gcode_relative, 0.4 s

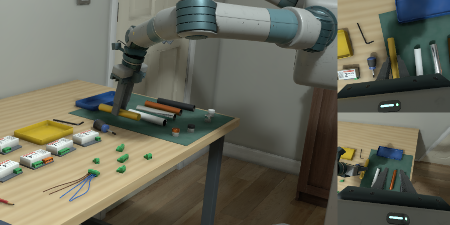R 585 116 260, 51 11 -86, -6 -99 -16, 44. L 637 367 47, 23 -6 -97, -20 -98 1, 24. Camera -103 1919 578, 33 -90 -29, -93 -36 9

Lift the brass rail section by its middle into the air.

T1 G91 G1 X-1.2 Y20.5 Z-14.4 A3.4 B-10.5 C-2.5 S43.6
T2 G91 G1 X17.3 Y-42.1 Z40.3 A-1.0 B10.9 C8.6 S14.1
